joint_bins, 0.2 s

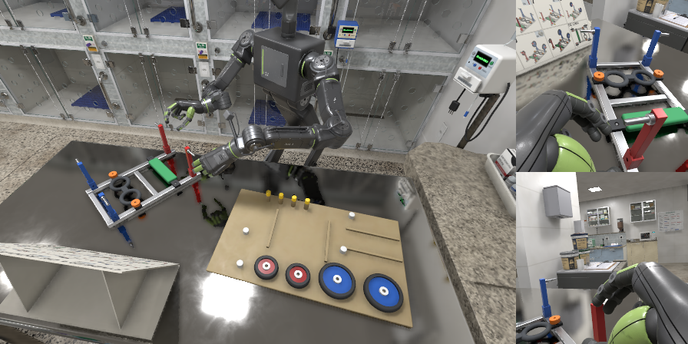R joints 44 12 -57 104 -37 -91 108, 595 -57 151, 84 14 -52, 44 -73 51, 36, tips 15 22 125, 24 72 125, 6 72 125, -10 40 66, -21 39 59. L joints 65 48 -60 83 85 -44 43, 622 175 113, 2 -70 -71, -100 -4 1, 36, tips 15 -21 124, 24 -72 125, 6 -73 125, -10 -40 66, -21 -39 60. Torso joints 437. Base. Camera 956 804 725, -50 -53 -69, -73 68 1

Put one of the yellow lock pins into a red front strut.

145 128 126 128 154 124 84 96 128 128 128 128 128 128 128 128 128 128 128 128 128 128 128 146 127 114 136 96 101 146 96 128 128 128 128 128 128 128 128 128 128 128 128 128 128 128 127 128 128 128
